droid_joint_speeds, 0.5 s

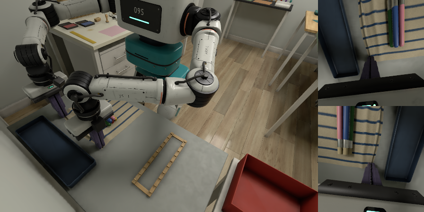R joints 84 22 -91 78 -96 86 -32, 525 -101 13, 1 0 -100, 100 -2 1, 3. L joints 76 26 -79 80 77 -92 -38, 529 130 13, 1 -1 -100, -100 2 -1, 2. Torso joints 283. Base. Camera 671 448 523, -60 -37 -71, -57 82 6

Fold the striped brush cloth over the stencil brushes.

[0.11, 0.10, 0.04, 0.26, 0.00, 0.07, 0.16, 1.00, 0.08, 0.08, 0.05, 0.24, 0.01, -0.10, 0.16, 1.00, 0.001, 0.000, 0.000, 0.000]
